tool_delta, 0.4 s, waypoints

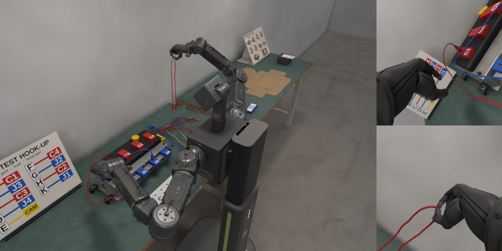R -86 645 1612, -44 86 27, -73 -51 45, 0, tips 15 32 91, 16 44 91, 6 38 52, -9 36 47, -18 35 43. L -378 901 885, -31 95 8, 57 26 -78, 15, tips 12 -20 105, 13 -59 105, 5 -36 62, -8 -34 55, -18 -33 50. Base. Camera 1137, 0 58 82, 100 -1 0

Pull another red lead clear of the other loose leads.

R500500500500500500501t501513492i503488492m500500500r500500500l500500500 L500500500500500500499t500500500i500500500m500500500l500500499 B500500500
